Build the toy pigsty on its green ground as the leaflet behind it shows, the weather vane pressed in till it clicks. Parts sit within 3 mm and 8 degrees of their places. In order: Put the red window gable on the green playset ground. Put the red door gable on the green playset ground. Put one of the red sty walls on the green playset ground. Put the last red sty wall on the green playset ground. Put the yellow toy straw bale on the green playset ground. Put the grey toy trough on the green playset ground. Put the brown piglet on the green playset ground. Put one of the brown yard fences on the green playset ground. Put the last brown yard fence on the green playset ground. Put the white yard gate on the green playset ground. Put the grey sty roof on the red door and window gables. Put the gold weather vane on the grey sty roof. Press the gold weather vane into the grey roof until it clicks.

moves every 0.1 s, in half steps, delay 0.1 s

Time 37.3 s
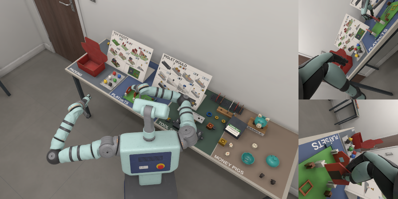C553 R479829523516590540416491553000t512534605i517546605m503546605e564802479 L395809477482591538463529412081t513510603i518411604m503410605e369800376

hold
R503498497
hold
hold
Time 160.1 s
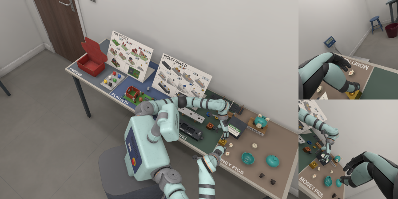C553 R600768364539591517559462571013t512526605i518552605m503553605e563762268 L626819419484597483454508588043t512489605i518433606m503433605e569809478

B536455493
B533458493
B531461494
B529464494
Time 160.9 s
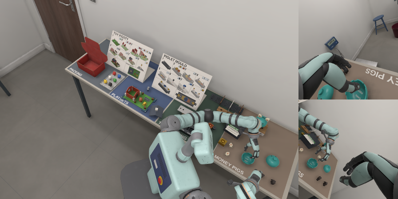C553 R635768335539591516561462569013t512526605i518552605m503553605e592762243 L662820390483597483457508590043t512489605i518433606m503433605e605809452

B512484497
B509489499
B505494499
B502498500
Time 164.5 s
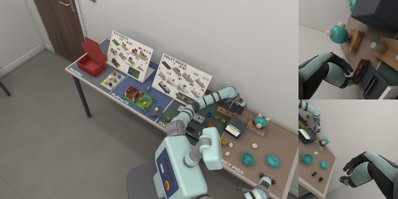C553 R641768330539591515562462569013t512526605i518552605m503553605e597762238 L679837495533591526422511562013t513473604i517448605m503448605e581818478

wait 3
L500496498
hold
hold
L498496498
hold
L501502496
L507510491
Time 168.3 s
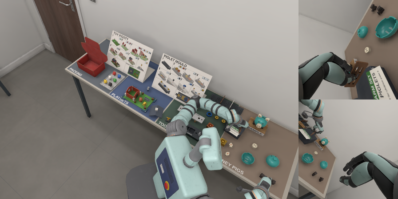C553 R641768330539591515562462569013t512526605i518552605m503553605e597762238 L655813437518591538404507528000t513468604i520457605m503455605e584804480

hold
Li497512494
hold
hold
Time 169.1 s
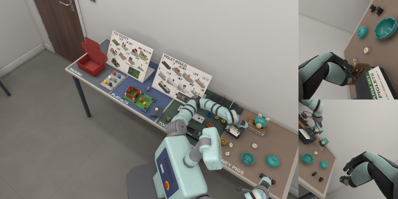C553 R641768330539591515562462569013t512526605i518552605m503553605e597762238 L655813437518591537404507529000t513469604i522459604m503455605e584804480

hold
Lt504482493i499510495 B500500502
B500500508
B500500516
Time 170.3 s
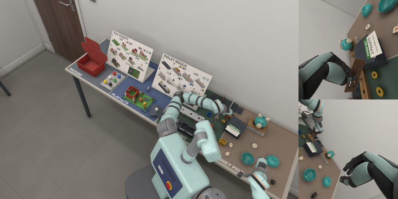C553 R642768360534591525542461582013t512526605i518552605m503553605e626762262 L629813467508591541400507503000t514467604i516455606m503457604e545804491

Lt501484493i500513494 B499502575
B499501578
B499501579
B499502581
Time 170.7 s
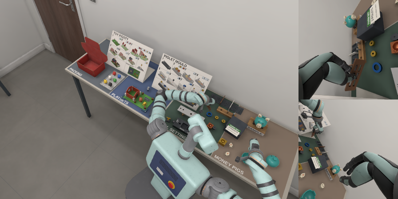C553 R637768386527591532522462590013t512526605i518552605m503553605e644761288 L600813487498591541402507480000t514467604i518456606m503457605e512804491

B499502582
B499502581
B499502579
B499502576
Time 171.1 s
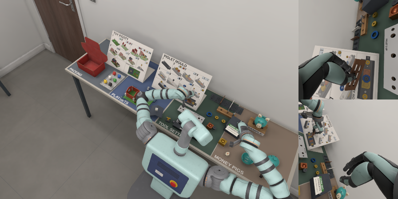C553 R625768412518591538499462592013t512526605i518552605m503553605e656762318 L564813500488591540410507456000t514467604i518456606m503457605e478804483

B499501574
B499501570
Lt500484493i499513494m501504498 B499501565
B500501559
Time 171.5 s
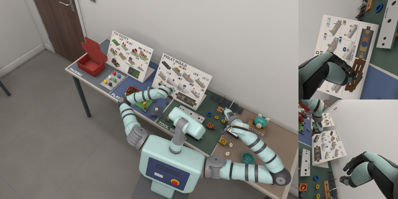C553 R610768432510591541478462590013t512526605i518552605m503553605e661762347 L530813505480591536422507438000t514467604i518456606m503457605e451804469

B500501553
Li496513494 B499501546
B499501539
B500501531
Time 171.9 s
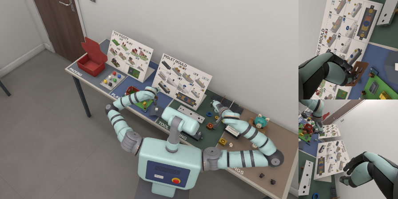C553 R596768444503591542465462585013t512526605i518552605m503553605e660762366 L506813503474591532433507426000t513468604i518457605m504455605e435804456

Li501510495 B500501523
B500500514
B500500506
Li498512495
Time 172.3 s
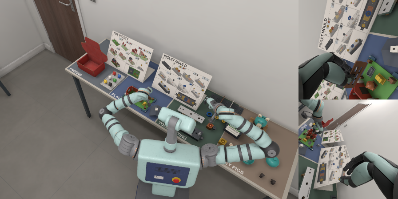C553 R590768448501591542459462583013t512526605i518552605m503553605e659762373 L497813502472591531438507422000t513467604i519457605m504455605e430804452

hold
hold
Lt503483493i502511495
hold
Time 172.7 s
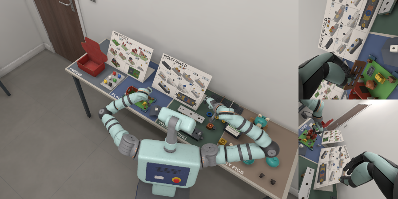C553 R590768448500591542459462583013t512526605i518552605m503553605e659762372 L497813501472591531438507422000t512467604i514456605m504456605e430804452

hold
L501508513i499512495
L506522532
L511538552
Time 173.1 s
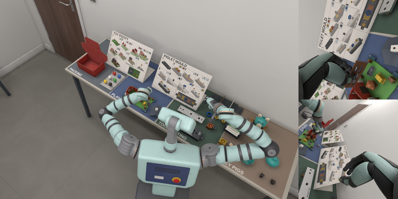C553 R590768448500591542460461583013t512526605i518552605m503553605e659762372 L498815504472591531438507422000t513467604i520457605m505455605e431807452

L512548565
L512554573502498499500
L512554568t503483493i496512494
L508552547
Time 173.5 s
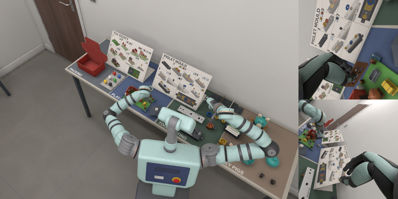C553 R590768448501591542460462583013t512526605i518552605m503553605e659762372 L500826519472591530438507422000t513467604i520457605m505455605e439814454

L504544526
L502526511i502510496
L500512500
hold
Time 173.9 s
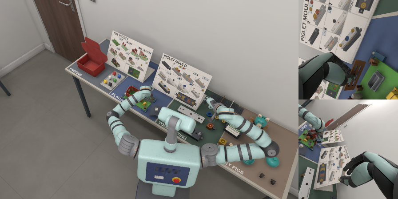C553 R590768448500591542459462583013t512526605i518552605m503553605e659761372 L501834524472591530438507422000t513467604i516456605m504456605e440818454

Li500512495
hold
hold
Li497513494
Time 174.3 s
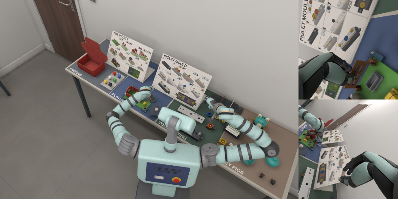C553 R590768448500591542460462583013t512526605i518552605m503553605e659761372 L501835524472591531438508422000t514467604i520457605m505455605e440818454

hold
hold
L499500498504496500500
L499500498511492498500
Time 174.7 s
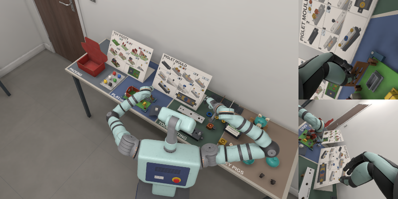C553 R590768448500591542459462583013t512526605i518552605m503553605e659761372 L501835524472591531439508421000t514468604i521458605m505455606e440819453

L498500497512490497500
L498500497511490498500
L498502497506494499500
L499502498
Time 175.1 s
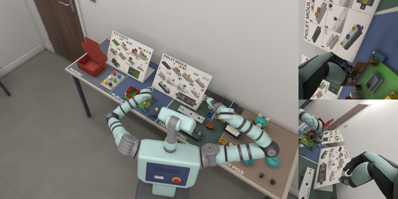C553 R590768448500591542459462583013t512526605i518552605m503553605e659761372 L501836524471589536444515418000t514468604i521458605m505455606e440821452

L499500498
L499500498t504483493i495513494m499507496
L499502498
L499502498
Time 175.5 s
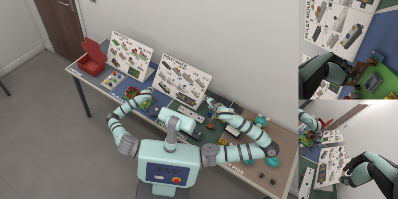C553 R590768448500591542460462583013t512526605i518552605m503553605e659761372 L501837524471589536445516418000t514468604i519457605m504455605e440822452

L499502498i499511495
L499502498
L499502498
hold
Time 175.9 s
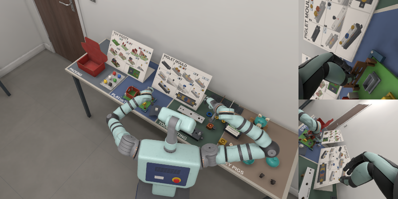C553 R590768448500591542460462583013t512526605i518552605m503553605e659762372 L501838524471589536444515418000t514468604i519457605m503455605e440822452

Li497512494
hold
hold
L499504498i502509497
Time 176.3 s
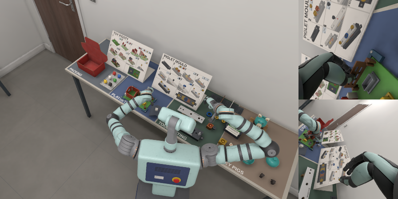C553 R590768448500591542459462583013t512526605i518552605m503553605e659762372 L501838524471589536444515418000t513468604i514457605m503455605e440822452

L499510498
L497514499
L497512499t503487495i500508497m501505498
L499506498t501495499i499503499m500502500
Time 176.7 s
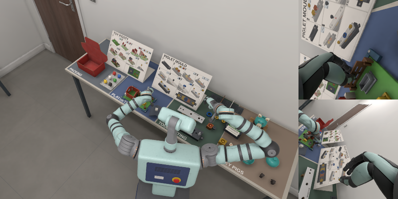C553 R590768448500591542460462583013t512526605i518552605m503553605e659762372 L501841524471589536444515418000t514468604i517457606m503455605e440824451

Lt499500500i499499500m500499500
Lt500501500i499499500
Lt500502499i499498499m500498499
Li499498499m500498499
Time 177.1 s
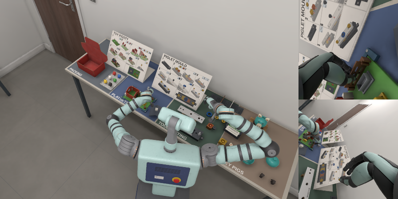C553 R590768448500591542460462583013t512526605i518552605m503553605e659762372 L501841524471589536444515418003t513470604i516455606m503454605e440824451

Lt500505500i499492500m500494500
Li501493500
Lt500503500
Li502498500
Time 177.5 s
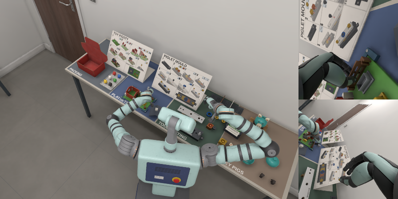C553 R590768448500591542459462583013t512526605i518552605m503553605e659761372 L501841524471589536445515418013t513474604i516449605m503448605e440824451

Lt500499500
hold
Lt500500501
hold
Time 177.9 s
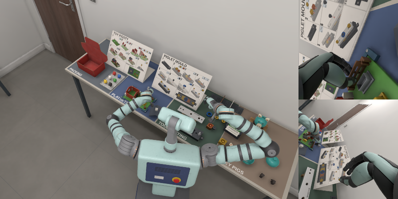C553 R590768448500591542460462583013t512526605i518552605m503553605e659761372 L501841524471589536445515418014t513474604i518448605m503448605e440824451

hold
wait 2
R511498510501498497500 L500476496
R525504525500496496500 L497454492500502500500
R537526541499492494500 L494436471498506497500
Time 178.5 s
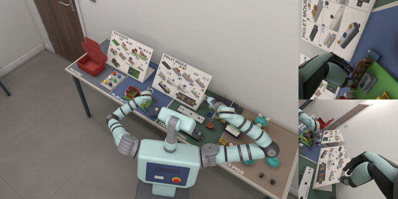C553 R593769451501591542458462582013t512526605i518552605m503553605e659761371 L501837524472589536444516419014t513474605i518448605m503448605e440822451

R546546551500488493500 L489426448499512494500
R552556557501488490500 L486420436499514494500
R555560558501488490500 L485422430497514492500
R556562560499486491500 L484424428497516492500
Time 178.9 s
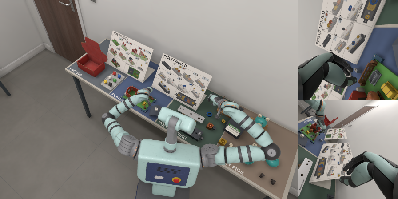C553 R604781464503591542448466578013t512526605i518552605m503553605e658761369 L499821511480590538437518424014t513474605i518448605m503448605e431815449

R557562561498486489500 L484422428497516492500
R554562561498488489500 L484422428497514492500
R554562561498488489500 L484422425499516494500
R554562561500488488500 L484422425499516494500
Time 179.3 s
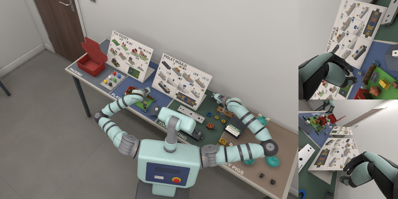C553 R616795478505591541438471573013t512526605i518552605m503553605e661767378 L496804495489591540430521432014t513474605i518448605m503448605e421804445

R554560561501488490500 L484422425497516492500
R554560561499488491500 L485422427497516492500e470450474
R554560561498486489500 L484422428500516493500e474456474
R555562562498486489500 L482422426500516493500e474454469
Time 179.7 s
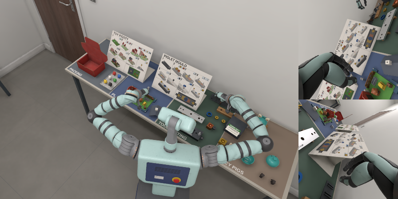C553 R628809492508591541429476566013t512526605i518552605m503553605e663778390 L493788479499591541423525441014t513474605i518448605m503448605e414792439

R555562562498488489500 L485422427500514493500e477452470
R554560561500488488500 L485424430500514493500e482458471
R554560561500488488500 L485432434500514493500e487468475
R551558560498488489500 L487446449500512496500e488478481
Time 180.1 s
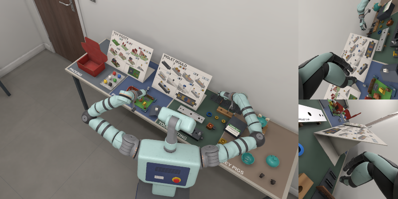C553 R641823506511591540421483559013t512526605i518552605m503553605e660791403 L491773464507591541419530450014t513474605i518448605m503448605e409783432

R547558558498488489500 L491464466501508497500e495486489
R534552543499490491500 L496478482e499494498
R519544523499494494500 Le502500503
R507526512
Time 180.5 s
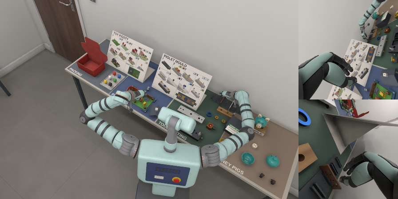C553 R649836515512591540416488553013t512526605i518552605m503553605e653800416 L490768460510591541417531453014t513474605i518448605m503448605e409780430

R501510502
R498502497502500499500
hold
hold
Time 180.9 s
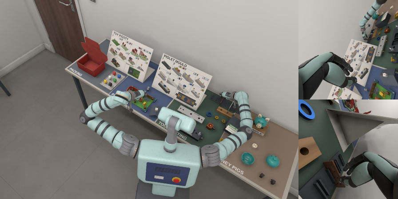C553 R649837516513591540416489553013t512526605i518552605m503553605e652801416 L490768460510591541417531453014t513474605i518448605m503448605e409780430

hold
hold
hold
R496496498
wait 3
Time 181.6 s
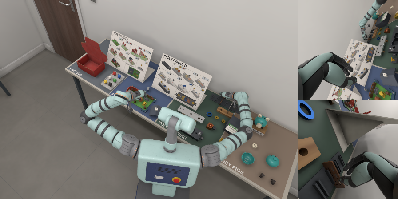C553 R649837516513591540416489553013t512526605i518552605m503553605e652801416 L490768460510591541417531453014t513474605i518448605m503448605e409780430

R500508496
R500518496t500503500i500498500m500497500
R500522496t500506500i500496500m500495500
R501518497i500495500m500495500
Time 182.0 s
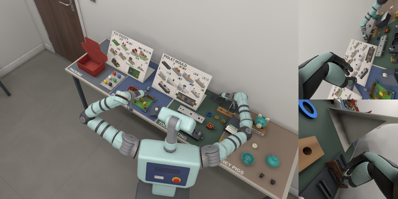C553 R649841516513591540416489553009t513529605i518551605m503550605e652803416 L490768460510591541417531453014t513474605i518448605m503448605e409780430

R501508497t500505500i500495500m500494500
Rt500505500i499495500m500494500
Rt500502500i499495500m500496500
Rt500503499i500497500m501498499
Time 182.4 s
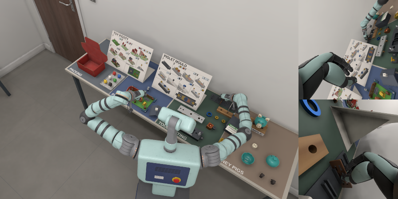C553 R649842516513591540416489553001t512532605i518546606m503545606e652803416 L490768460510591541417531453014t513474605i518448605m503448605e409780430

Rt501510497i500496498m501497498
Rt502517493i499492496m501495497
R499494498t502520492i499490495m500494497 L499498498
R499474498t502518492
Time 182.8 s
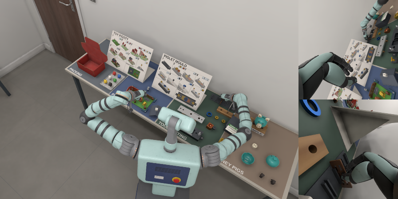C553 R649842516513591540416489553000t513534605i517545605m504545606e652803416 L490768460510591541417531453014t513474605i518448605m503448605e409780430

R498448497500498500500i499489495m500492496
R498420489497492499500
R496404479496484500500t502518493e501452506
R493418450496478500500
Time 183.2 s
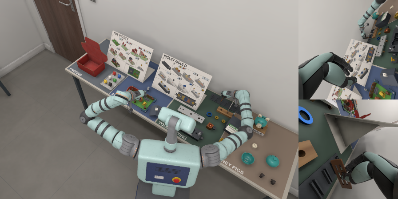C553 R649827514511591539413490548000t512534604i516545605m503545605e653796416 L490768460510591541417531453014t513474605i518448605m503448605e409780430

R485444422496474500500
R465470409496474500500
R441488412496472500500
R421496422496472500500
